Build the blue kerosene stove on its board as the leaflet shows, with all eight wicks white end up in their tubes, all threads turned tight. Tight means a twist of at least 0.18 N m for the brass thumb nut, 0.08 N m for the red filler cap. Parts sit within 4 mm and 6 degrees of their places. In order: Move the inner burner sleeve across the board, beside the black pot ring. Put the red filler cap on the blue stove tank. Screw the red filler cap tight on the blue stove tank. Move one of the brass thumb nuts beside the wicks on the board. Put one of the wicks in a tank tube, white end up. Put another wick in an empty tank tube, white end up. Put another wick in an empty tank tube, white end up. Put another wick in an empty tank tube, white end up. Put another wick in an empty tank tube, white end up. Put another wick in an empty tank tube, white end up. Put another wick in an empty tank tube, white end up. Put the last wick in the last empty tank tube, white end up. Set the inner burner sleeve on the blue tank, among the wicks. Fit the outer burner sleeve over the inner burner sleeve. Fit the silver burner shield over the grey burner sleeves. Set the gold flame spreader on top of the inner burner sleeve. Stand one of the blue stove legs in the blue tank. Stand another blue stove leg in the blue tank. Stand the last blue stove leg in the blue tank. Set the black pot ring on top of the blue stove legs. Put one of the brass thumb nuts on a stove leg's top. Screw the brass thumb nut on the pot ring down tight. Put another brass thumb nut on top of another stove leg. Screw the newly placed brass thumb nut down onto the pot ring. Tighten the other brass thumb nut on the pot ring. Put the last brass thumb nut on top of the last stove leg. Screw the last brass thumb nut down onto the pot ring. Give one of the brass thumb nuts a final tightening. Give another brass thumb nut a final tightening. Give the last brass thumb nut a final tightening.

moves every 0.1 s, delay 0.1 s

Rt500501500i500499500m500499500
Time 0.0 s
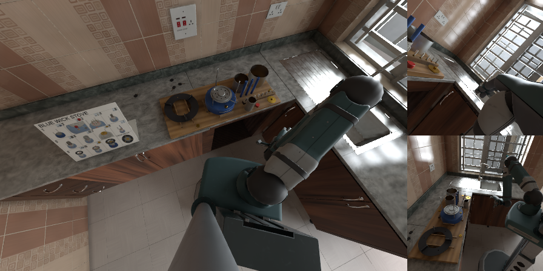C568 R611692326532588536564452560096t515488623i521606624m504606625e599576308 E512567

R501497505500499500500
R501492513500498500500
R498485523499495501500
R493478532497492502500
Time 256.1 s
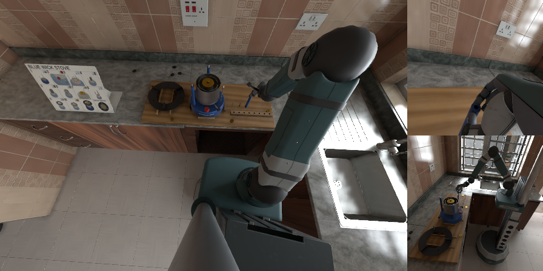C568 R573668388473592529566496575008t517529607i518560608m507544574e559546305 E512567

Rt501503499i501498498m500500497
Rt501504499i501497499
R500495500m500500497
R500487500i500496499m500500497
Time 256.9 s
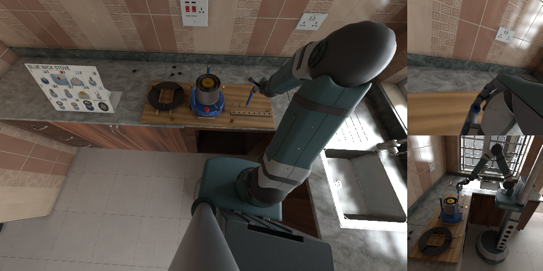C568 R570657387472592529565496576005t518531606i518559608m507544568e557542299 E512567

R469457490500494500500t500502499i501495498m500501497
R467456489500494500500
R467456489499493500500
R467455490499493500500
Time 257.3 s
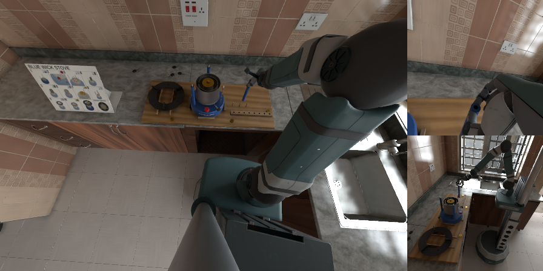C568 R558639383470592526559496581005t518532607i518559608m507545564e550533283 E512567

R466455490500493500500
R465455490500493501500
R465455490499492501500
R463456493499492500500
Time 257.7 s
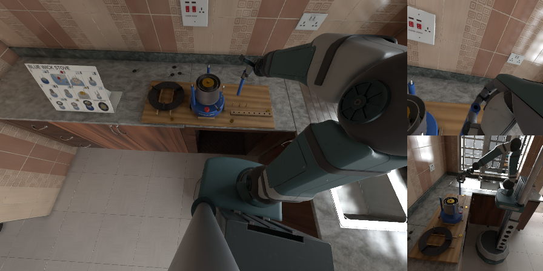C568 R545621378467592523550496586005t518532607i518559608m507545564e546528267 E512567

R461461499500491500500
R460470507500491501500
R465482510500493501500
R474495509500495501500
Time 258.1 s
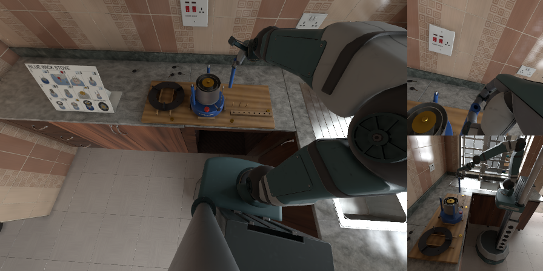C568 R530606379465592519540496592005t518532607i518559608m507545564e545528259 E512567

R484502505500497500500
R493502502
hold
hold
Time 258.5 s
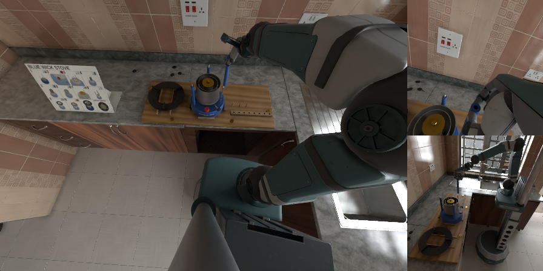C568 R525606380464592517536496593005t518532607i518559608m507545564e544528261 E512567

hold
R500500500500500500500
hold
R500502500501501501500
R501505501502502502500
R501507501
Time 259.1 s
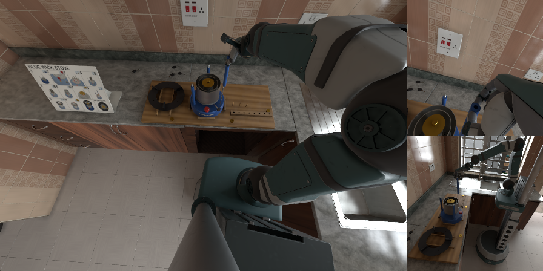C568 R524606380464591518537496593005t518532607i518559608m507545564e544528261 E512567

R500511500
R500519500
R500527500
R500534500
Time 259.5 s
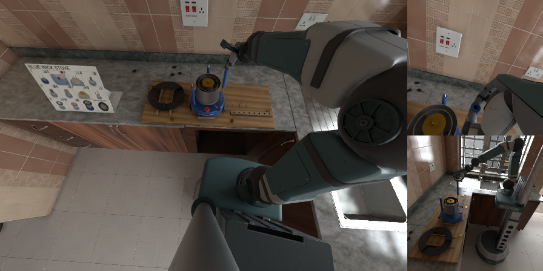C568 R525612381463591520538495593005t518532607i518559608m507545564e544528264 E512567

R500540500
R500542500
R500542499
R501542499
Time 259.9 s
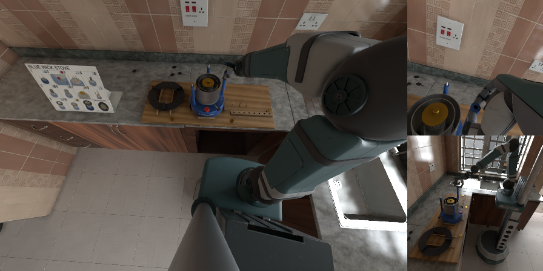C568 R524627381463591520538496593005t518532607i518559608m507545564e543530273 E512567

R501541500
R500537500
R500530500
R500522499
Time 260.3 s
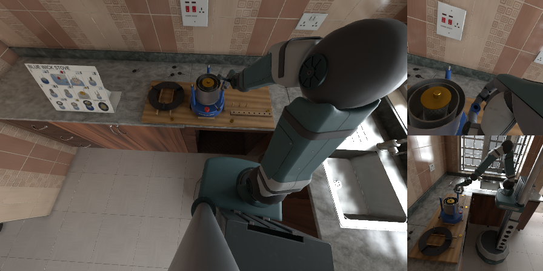C568 R524645381463591519538496593005t518532607i518559608m507545564e542533285 E512567

R501515499
R501507500
hold
R500501500
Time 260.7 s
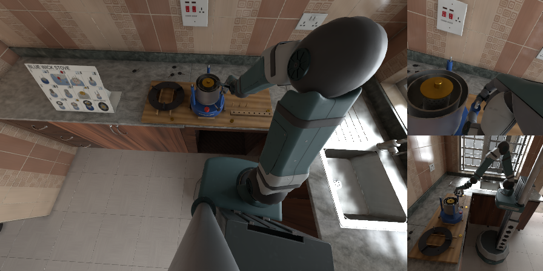C568 R524651381463591520538495593005t518532607i518559608m507545564e541536290 E512567

hold
R500500500
R500493500
R500485500
R500477500
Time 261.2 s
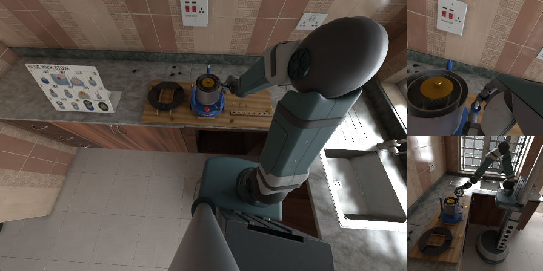C568 R524650380463591520538495593005t518532607i518559608m507545564e542535289 E512567

R500474499
R500474500t498502498
R500474500
R500473500
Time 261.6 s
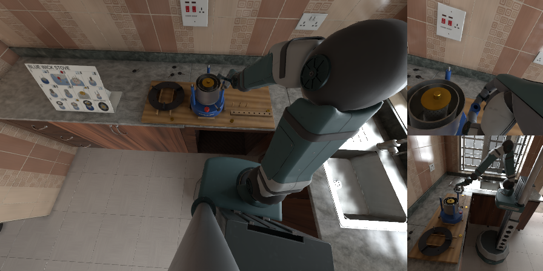C568 R524640380463591520538495593005t518532607i518559608m507545564e542532281 E512567

R500473500
R500474500
R500474500
R500474500
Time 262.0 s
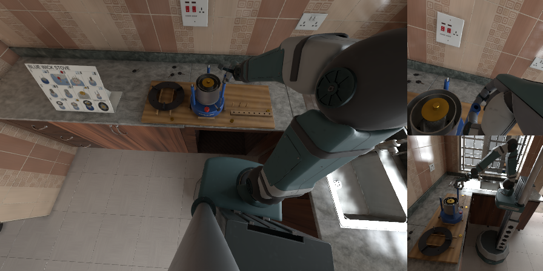C568 R525629380463591520538495592005t517532606i518560609m507545564e543530274 E512567

R500474500
R500474500
R500474500
R500474500
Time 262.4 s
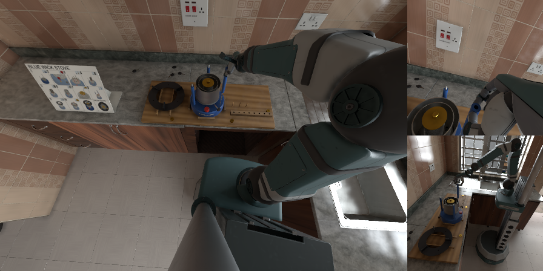C568 R525618380463591520538495592005t517532606i518560609m507545564e544528267 E512567

R500474500
R500477500
R499481500
R499490500
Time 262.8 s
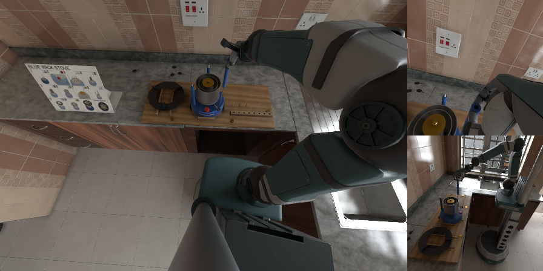C568 R525607380463591520538495592005t517532606i518560609m507545564e544528261 E512567

hold
R500500500
hold
hold
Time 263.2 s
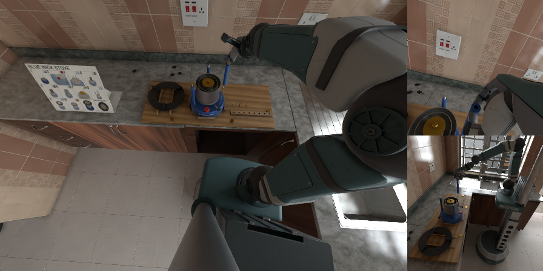C568 R524605380463591520538495593005t517532606i518560609m507545564e544528261 E512567

R500503500
R499507501
R499509501
R500508501
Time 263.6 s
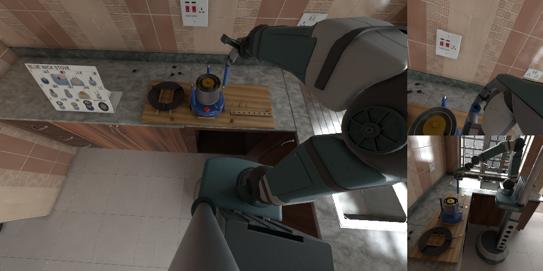C568 R524607381463591520538496593005t517532606i518560609m507545564e544528261 E512567

R500508500
R500509499
hold
R500502500
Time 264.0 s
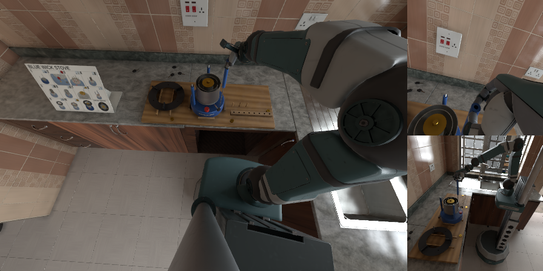C568 R524610381463591520538496593005t517532606i518560609m507545564e544528263 E512567

Rt500501499i501495497
hold
R501501500
R501509500
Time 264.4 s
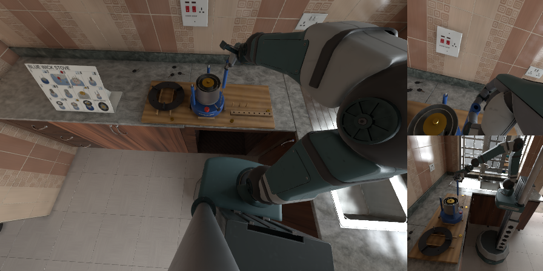C568 R524611381463591520538496593005t517532607i518559608m507545564e544528263 E512567

R500519500
R500530500
R500538500
R501542500
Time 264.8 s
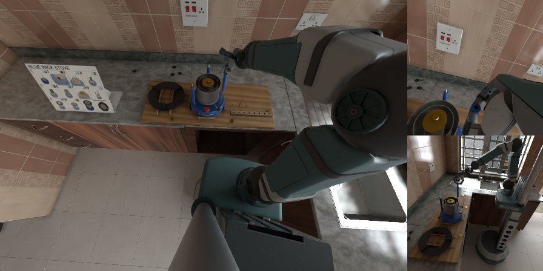C568 R524620381463591519538496593005t517532607i518559608m507545564e543529270 E512567

R501542499
R501542499
R501540500
R501536500
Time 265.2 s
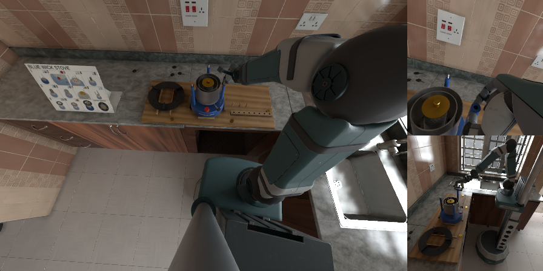C568 R524636381463591519538496593005t517532607i518559608m507545564e543531278 E512567

R501530500
R501522499
R500515499
R500507499
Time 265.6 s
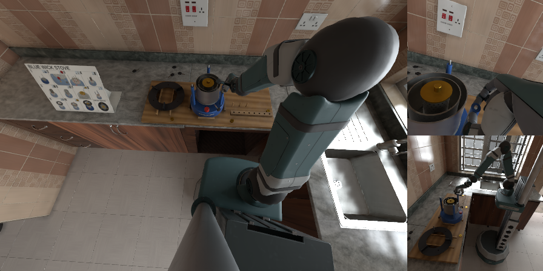C568 R524649380463591519538496593005t517532607i518559608m507545564e542535288 E512567

hold
R501500500
hold
hold
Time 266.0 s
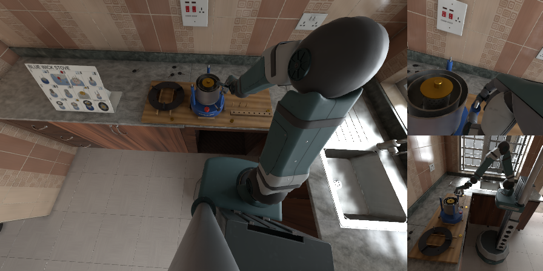C568 R525651380463591520538495593005t517532607i518559608m507545564e541536290 E512567

hold
R500492500
R500484500
R500477499
R500475499
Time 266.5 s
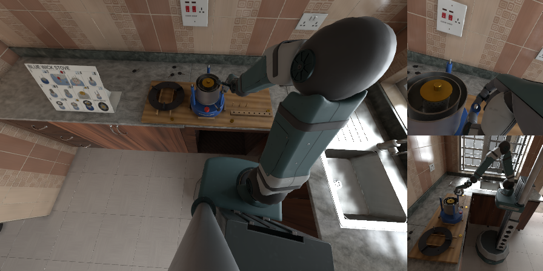C568 R525648380463591520538495593005t517532607i518559608m507545564e542534287 E512567

R500474500
R500474501
R500474500
R500474500
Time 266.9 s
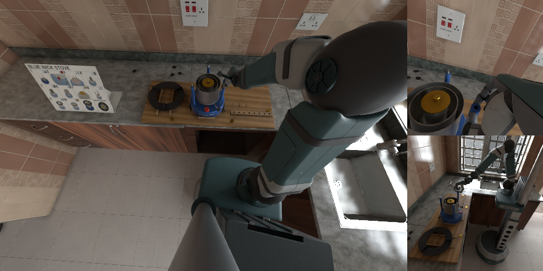C568 R525637380463591520538495592005t517532607i518559608m507545564e543531279 E512567

R500474500
R500474500
R500473500
R500474500
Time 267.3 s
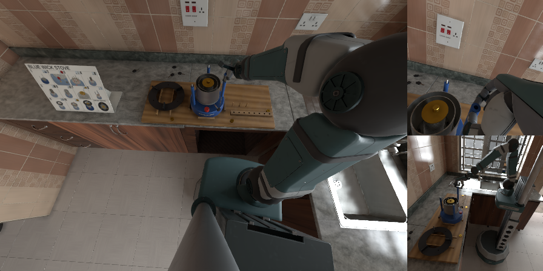C568 R525626380463591520538495592005t517532607i518559608m507545564e543529271 E512567

R500474500
R500474500
R499474500
R499474500
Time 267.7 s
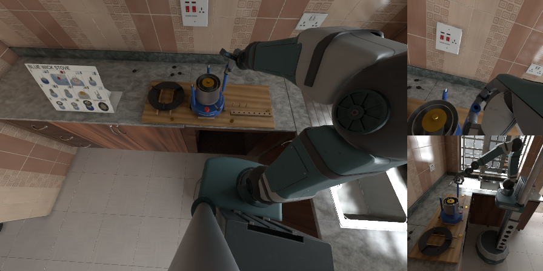C568 R525616380463591520538495592005t517532607i518559608m507545564e544528265 E512567

R500478500
R500482500
R500490500
hold
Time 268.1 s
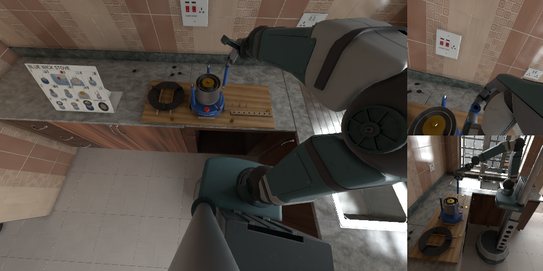C568 R525606380463591520538495593005t517532607i518559608m507545564e544528261 E512567

R500499500
hold
R500500500
R499504500
